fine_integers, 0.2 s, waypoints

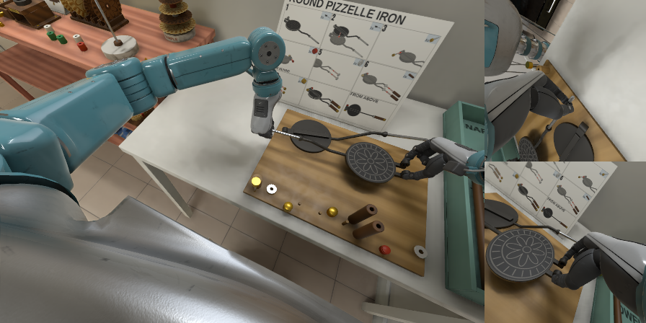R 547 -236 69, -2 21 -98, 99 12 0, 19, tips 16 22 124, 17 68 125, 6 45 63. L 506 122 67, 44 -23 -86, 90 11 43, 0, tips 15 -42 124, 17 -51 125, 6 -45 63. Base. Head 26 59. Camera 142 30 514, 45 23 -86, 45 -90 0
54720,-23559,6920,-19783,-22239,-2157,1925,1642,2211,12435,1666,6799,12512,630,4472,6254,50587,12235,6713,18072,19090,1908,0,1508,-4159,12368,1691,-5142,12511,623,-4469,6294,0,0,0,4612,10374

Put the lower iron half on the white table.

54655,-20629,7408,-18947,-23253,-1626,372,1747,4761,11639,1929,4324,11608,630,4475,6244,47399,15016,6961,17535,20478,1814,0,1887,-6488,11342,2095,-2755,11319,624,-4473,6288,-2,-30,-1,4612,10374
